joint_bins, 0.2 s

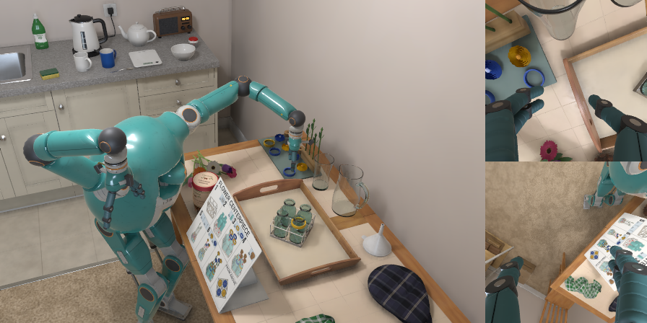R joints 50 146 -12 93 -36 108 96, 283 -429 505, 0 0 -100, 0 100 0, 126, tips 0 -75 146, 12 74 147, -12 74 147. L joints 77 97 -65 93 -81 78 -51, 466 485 142, 1 0 -100, 38 -92 0, 67, tips 0 43 145, 12 -41 146, -12 -42 146. Torso joints 430. Base. Camera 1044 -1218 1454, -35 72 -59, 89 46 2

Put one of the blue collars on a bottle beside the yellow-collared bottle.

128 128 128 128 128 128 128 255 128 128 128 128 128 128 128 128 128 112 137 123 122 134 110 135 137 128 128 128 128 128 128 128 128 128 128 128 128 128
